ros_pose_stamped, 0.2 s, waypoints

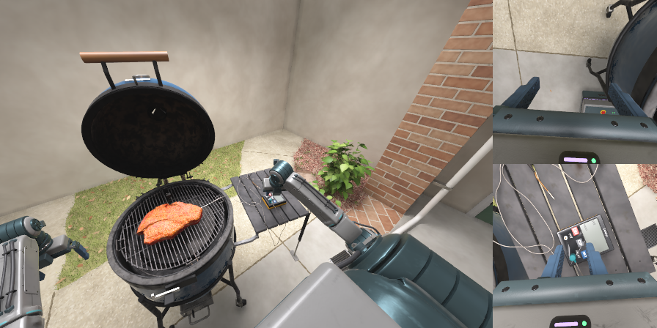R 523 -473 81, 34 -20 -92, -51 -86 0, 34. L 713 336 19, 0 0 -100, 0 -100 0, 110. Camera 126 -50 656, 67 -46 -58, -56 -83 0
right_pose: {position: {x: 0.5226, y: -0.4725, z: 0.0815}, orientation: {x: 0.945, y: -0.258, z: 0.192, w: 0.051}}
right_gripper: {position: 0.0344}
left_pose: {position: {x: 0.7129, y: 0.3355, z: 0.0192}, orientation: {x: -1.000, y: 0.000, z: 0.001, w: 0.001}}
left_gripper: {position: 0.1100}

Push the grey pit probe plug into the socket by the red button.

right_pose: {position: {x: 0.5587, y: -0.5222, z: 0.0877}, orientation: {x: 0.936, y: -0.282, z: 0.202, w: 0.060}}
left_pose: {position: {x: 0.7131, y: 0.3354, z: 0.0191}, orientation: {x: -1.000, y: 0.000, z: 0.001, w: 0.001}}
